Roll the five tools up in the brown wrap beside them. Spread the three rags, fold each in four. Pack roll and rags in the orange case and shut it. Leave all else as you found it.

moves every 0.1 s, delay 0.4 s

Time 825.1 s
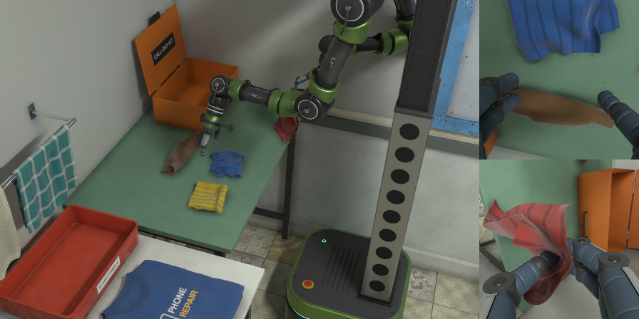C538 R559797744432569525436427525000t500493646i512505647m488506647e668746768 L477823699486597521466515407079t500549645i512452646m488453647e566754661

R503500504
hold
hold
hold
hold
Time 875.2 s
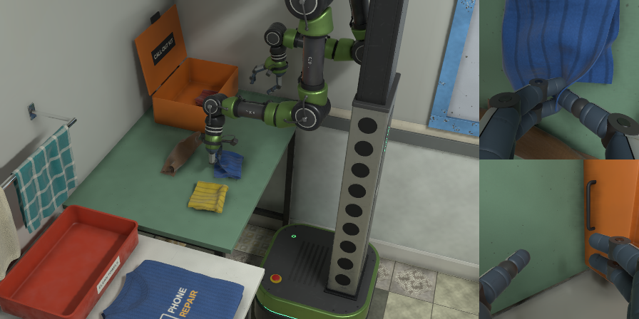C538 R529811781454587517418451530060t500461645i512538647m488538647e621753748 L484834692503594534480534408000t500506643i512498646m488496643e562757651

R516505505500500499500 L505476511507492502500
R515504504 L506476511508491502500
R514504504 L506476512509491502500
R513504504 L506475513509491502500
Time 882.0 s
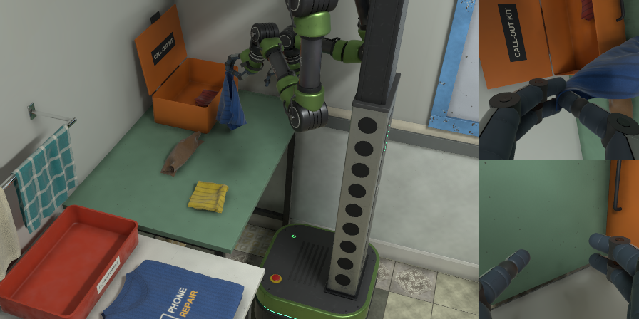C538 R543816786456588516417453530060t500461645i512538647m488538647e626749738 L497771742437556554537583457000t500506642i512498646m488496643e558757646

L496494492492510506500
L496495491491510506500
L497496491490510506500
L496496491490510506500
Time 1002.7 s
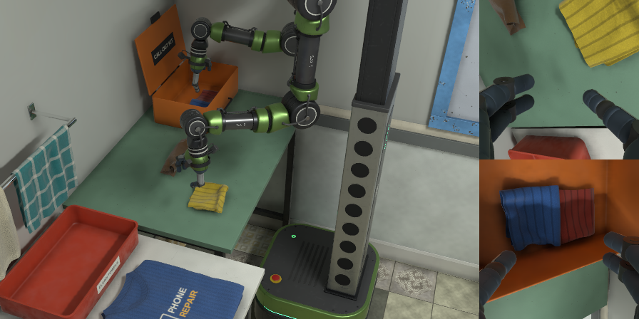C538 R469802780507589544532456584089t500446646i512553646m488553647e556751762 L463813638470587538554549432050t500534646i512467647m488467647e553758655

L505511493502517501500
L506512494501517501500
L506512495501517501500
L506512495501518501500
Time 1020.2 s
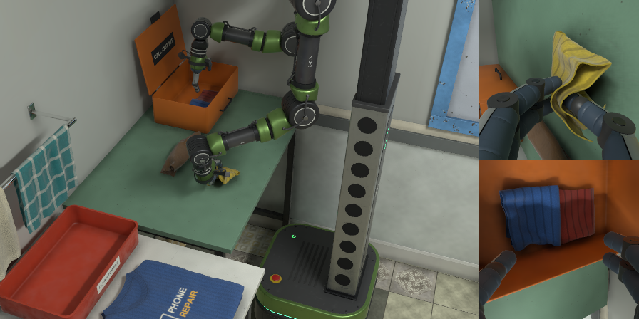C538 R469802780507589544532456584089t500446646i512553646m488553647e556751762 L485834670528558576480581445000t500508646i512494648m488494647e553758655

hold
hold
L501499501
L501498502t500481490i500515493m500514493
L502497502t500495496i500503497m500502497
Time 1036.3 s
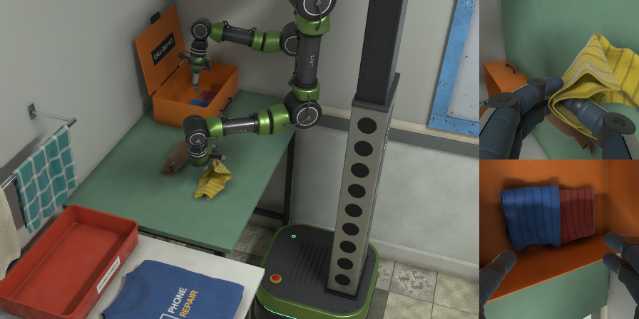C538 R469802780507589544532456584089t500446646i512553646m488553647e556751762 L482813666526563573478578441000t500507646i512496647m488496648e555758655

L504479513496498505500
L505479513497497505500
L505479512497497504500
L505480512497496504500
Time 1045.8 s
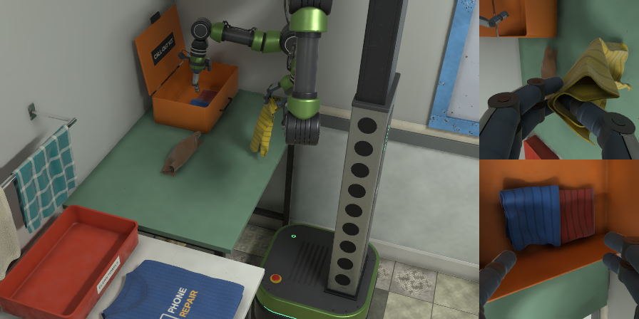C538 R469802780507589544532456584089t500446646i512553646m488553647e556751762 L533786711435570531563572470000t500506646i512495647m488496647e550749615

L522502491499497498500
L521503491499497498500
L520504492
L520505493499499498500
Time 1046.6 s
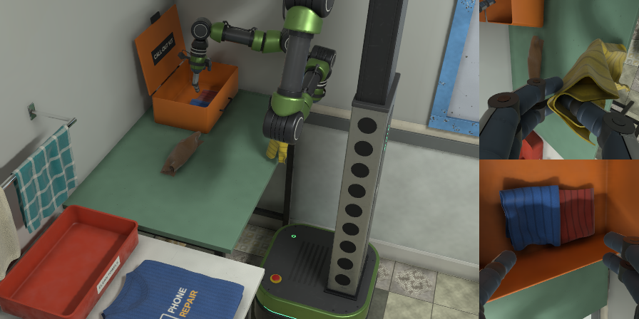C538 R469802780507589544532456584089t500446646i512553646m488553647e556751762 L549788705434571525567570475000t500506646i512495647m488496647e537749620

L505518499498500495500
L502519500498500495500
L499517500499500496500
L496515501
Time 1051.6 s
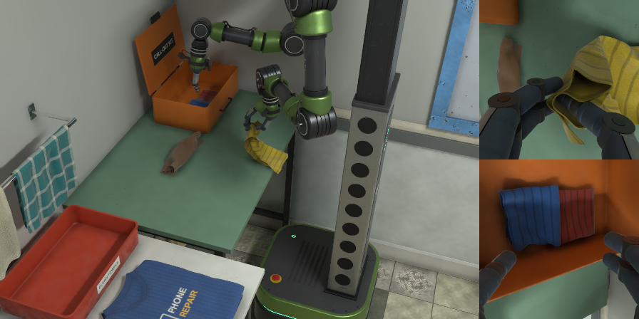C538 R469802780507589544532456584089t500446646i512553646m488553647e556751762 L516818718449584519578555471000t500506646i512495647m488496647e563755632

L502500499
hold
hold
hold
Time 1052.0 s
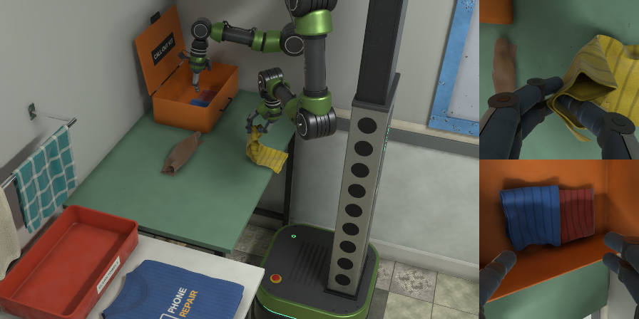C538 R469802780507589544532456584089t500446646i512553646m488553647e556751762 L518820717448584519578555471000t500506646i512495647m488496647e563754631

L499501501500500499500
L497503502499500498500
L494505502499500497500
L493506503498500496500
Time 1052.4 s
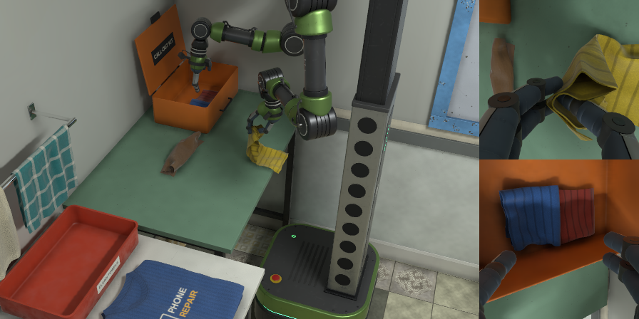C538 R469802780507589544532456584089t500446646i512553646m488553647e556751762 L518821717449584519579554471000t500506646i512495647m488496647e563754631

L492506503498500495500
L493506503498500495500
L493507503498500494500
L492507503498500494500
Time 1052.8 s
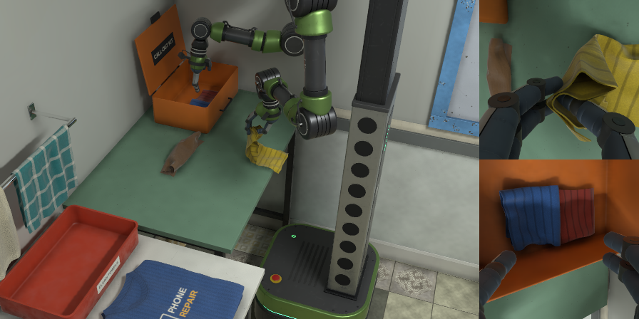C538 R469802780507589544532456584089t500446646i512553646m488553647e556751762 L516822717452586518581551470000t500506646i512495647m488496647e563755634

L492508503498500494500
L492509503498500494500
L493510503497500493500
L492509503497500493500
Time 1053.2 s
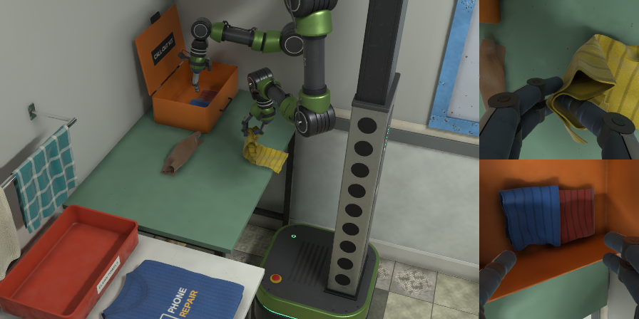C538 R469802780507589544532456584089t500446646i512553646m488553647e556751762 L514825718458590516584544469000t500506646i512495647m488496647e562756640

L493509503497500493500
L493509502497499493500
L494509502497499493500
L495509502498500493500
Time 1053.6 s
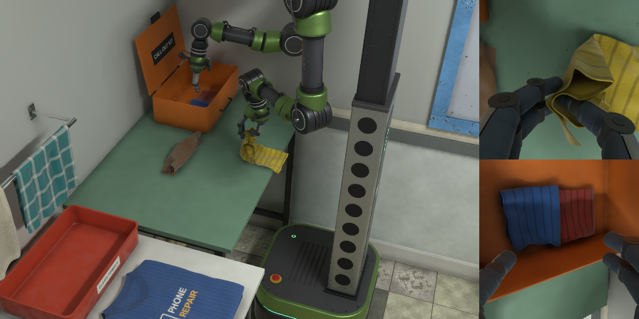C538 R469802780507589544532456584089t500446646i512553646m488553647e556751762 L511828719465593513587538468000t500506646i512495647m488496647e561757644

L495509502498500493500
L495509501498500493500
L496508502498500493500
L497506501498500494500
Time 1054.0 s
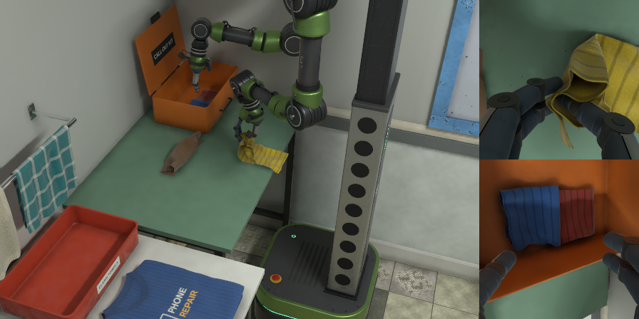C538 R469802780507589544532456584089t500446646i512553646m488553647e556751762 L509832720473596510590529467000t500506646i512495647m488496647e557758650

L498504501
hold
hold
hold
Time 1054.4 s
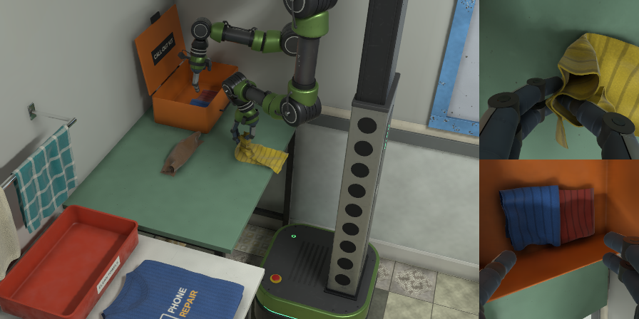C538 R469802780507589544532456584089t500446646i512553646m488553647e556751762 L507835721482598507592520466000t500506646i512495647m488496647e553758656

hold
L502496499501500502500
L504492498501500504500
L506490498502500506500
L507489498502500507500
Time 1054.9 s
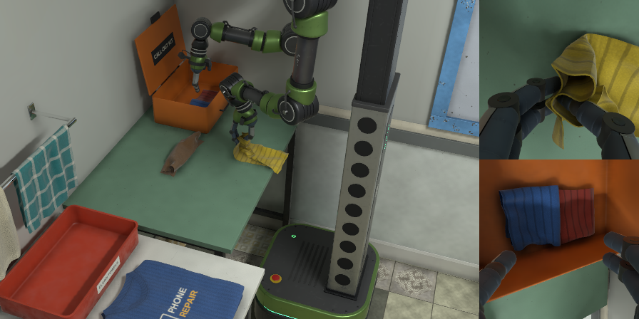C538 R469802780507589544532456584089t500446646i512553646m488553647e556751762 L506836721484598506592518466000t500506646i512495647m488496647e552758658

L508489497502500507500
L508489497503500507500
L508489497503500507500
L508489497503500508500
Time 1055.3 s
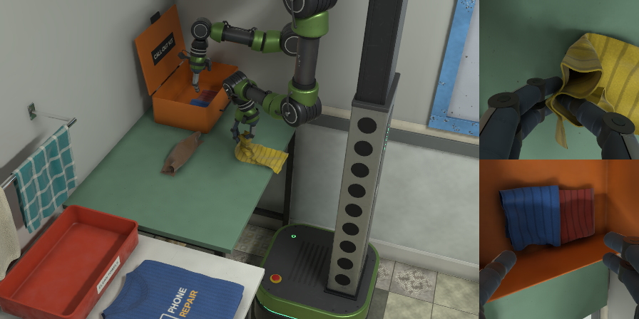C538 R469802780507589544532456584089t500446646i512553646m488553647e556751762 L507833721479597508591523466000t500506646i512495647m488496647e554758655

L509489497503500508500
L511489496503500508500
L512489496503500508500
L513488495503500508500
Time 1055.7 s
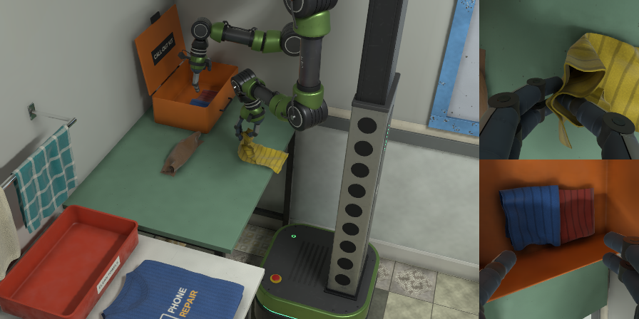C538 R469802780507589544532456584089t500446646i512553646m488553647e556751762 L510829720470595511589532467000t500506646i512495647m488496647e558758649

L514489495503500508500
L514489495503500508500
L515491495503500508500
L516494494502500507500
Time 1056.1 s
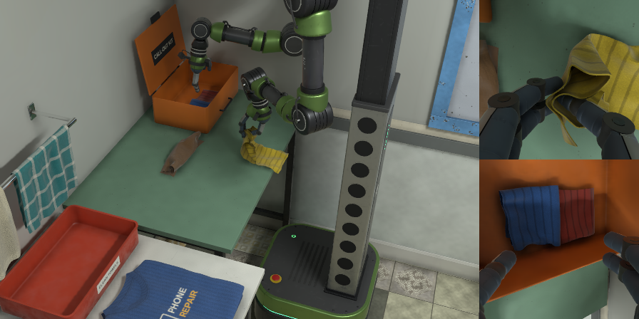C538 R469802780507589544532456584089t500446646i512553646m488553647e556751762 L513825718460591515585543469000t500506646i512495647m488496647e562756640

L516497494502500505500
L516500494502500504500
L516503493501500503500
L517504494501500502500
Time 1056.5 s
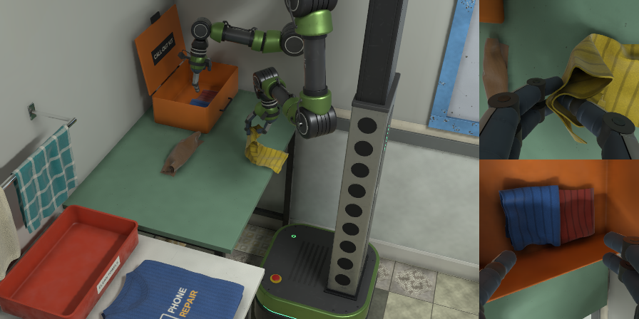C538 R469802780507589544532456584089t500446646i512553646m488553647e556751762 L518822717452586518580551470000t500506646i512495647m488496647e563755632

L517505493501500502500
L517506494501500502500
L516507493501500502500
L515508493501500502500
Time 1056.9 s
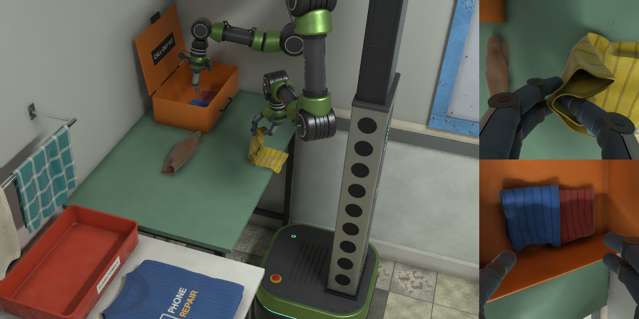C538 R469802780507589544532456584089t500446646i512553646m488553647e556751762 L524822714448583519578555471000t500506646i512495647m488496647e562753627

L514508494501500502500
L514509494
L514510494500500502500
L514510494501500502500
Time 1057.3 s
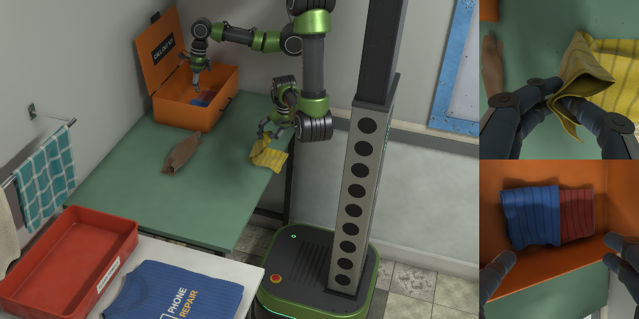C538 R469802780507589544532456584089t500446646i512553646m488553647e556751762 L528824712446582520577557472000t500506646i512495647m488496647e560752623

L513510495501500502500
L512510496501500502500
L512510496501500503500
L512510496501500503500
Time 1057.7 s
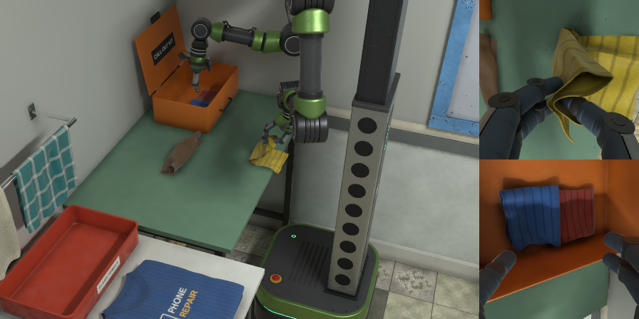C538 R469802780507589544532456584089t500446646i512553646m488553647e556751762 L533828710444580520576559472000t500506646i512495647m488496647e557751621

L511511495501500503500
L510511496501500503500
L510511496501501504500
L510510497501501504500
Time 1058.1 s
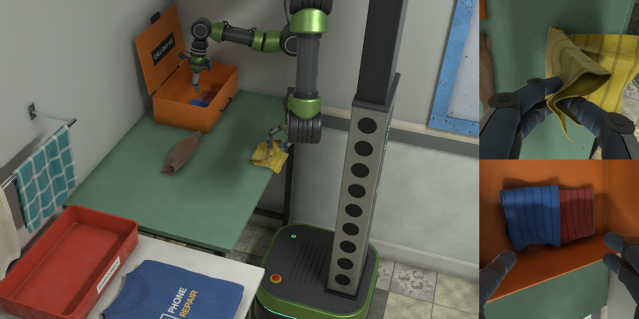C538 R469802780507589544532456584089t500446646i512553646m488553647e556751762 L537831709442578521574562473000t500506646i512495647m488496647e552751619

L509509498501500503500
L508509498501500503500
L507509498501500503500
L507508498501500503500
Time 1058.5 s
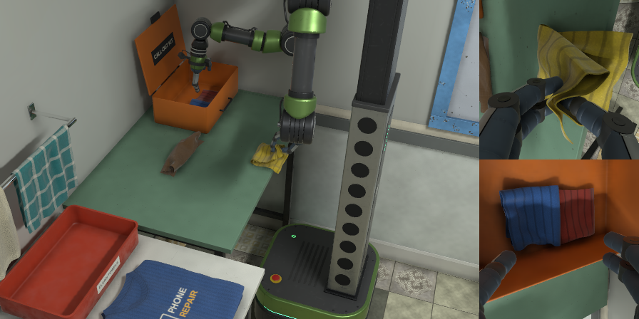C538 R469802780507589544532456584089t500446646i512553646m488553647e556751762 L540836707438575523570566474000t500506646i512495647m488496647e547751620

L505506498
hold
hold
hold
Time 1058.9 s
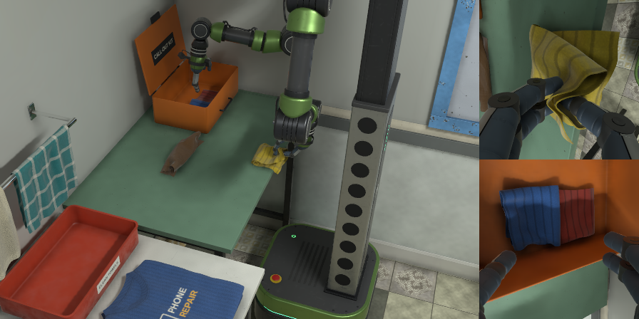C538 R469802780507589544532456584089t500446646i512553646m488553647e556751762 L542838706435573524568569475000t500506646i512495647m488496647e544751622

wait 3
L500499501t500478488
L500498501t500484491i500513493m500512493
L500498501t500494497i500504497m500504497
L499498500t500507499i500493499m500492499
L499498500t500504500i500497500m500496500
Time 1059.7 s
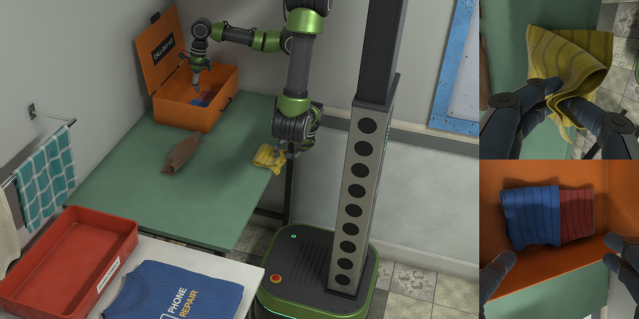C538 R469802780507589544532456584089t500446646i512553646m488553647e556751762 L543840706435572524567569475000t500506646i512495647m488496647e543751623

L499497501t500510501i500491500m500490500
Lt500505501i500495500m500494500
L499498501t500506500i500493500m500493500
L499498500i500496500m500497500
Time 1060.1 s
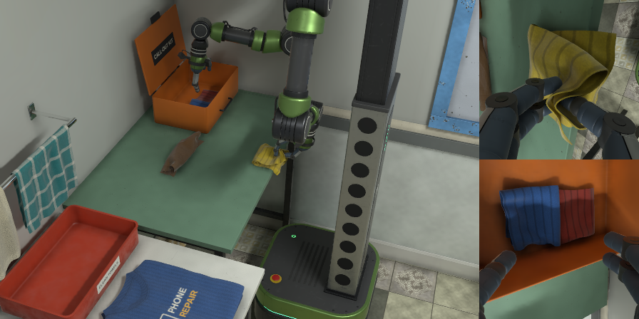C538 R469802780507589544532456584089t500446646i512553646m488553647e556751762 L543839706435572524568569475000t500508645i512492646m488493646e544751622

L499497500t500504500i500496500m500496500
Lt500504500i500496500m500496500
L502498500t500506500i500494500m500494500
L503498500501500501500t500504500i500496500m500496500
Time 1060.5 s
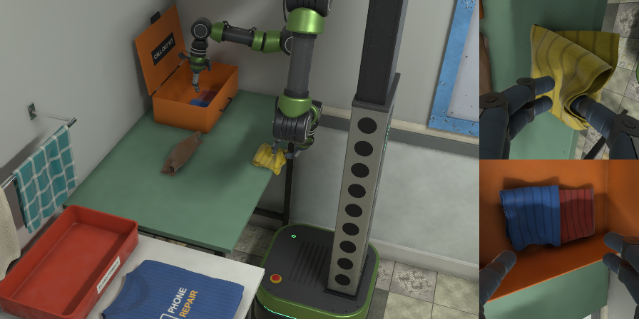C538 R469802780507589544532456584089t500446646i512553646m488553647e556751762 L542839706435572524568569475012t500515646i512486646m488486646e544751622

L503497499t500507500i500492500m500493500
L504497499t500504500i500496500m500496500
L505498499500500501500t500507500i500493500m500493500
L506498499t500503500i500497500m500496500
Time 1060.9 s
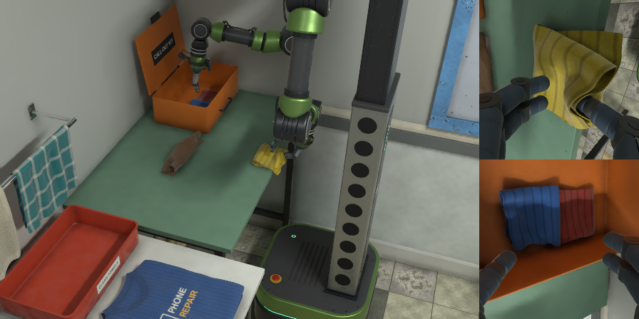C538 R469802780507589544532456584089t500446646i512553646m488553647e556751762 L542838706435572524568569475022t500520646i512481647m488481647e544751622

L506498498500500501500t500506500i500494500m500493500
L506498498500500501500t500503500i500496500m500496500
L507499498t500506500i500494500m500494500
L507499498t500503500i500496500m500497500
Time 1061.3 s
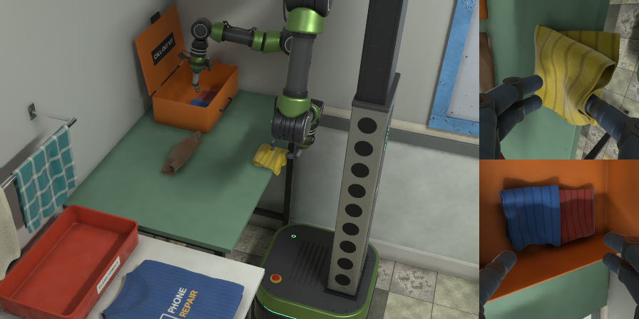C538 R469802780507589544532456584089t500446646i512553646m488553647e556751762 L543837706434571524567570476035t500527646i512474647m488475647e543751622

L508499498t500505500i500495500m500495500
L508498498
L508496497500500499500t500505500i500495500m500495500
L508495498499500498500
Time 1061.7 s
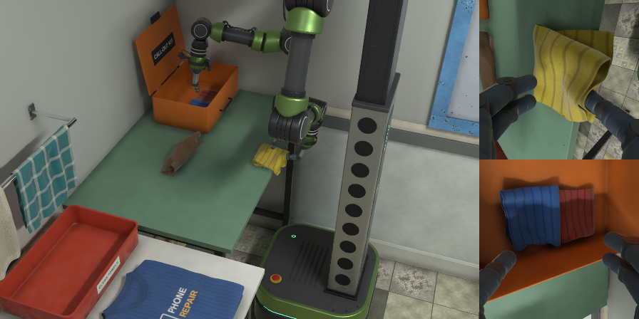C538 R469802780507589544532456584089t500446646i512553646m488553647e556751762 L545836705433570524566571476047t500532646i512469647m488468647e541751623

L506492498499500497500t500503500
L505490499499500496500
L502487499499500496500
L501486500498500496500
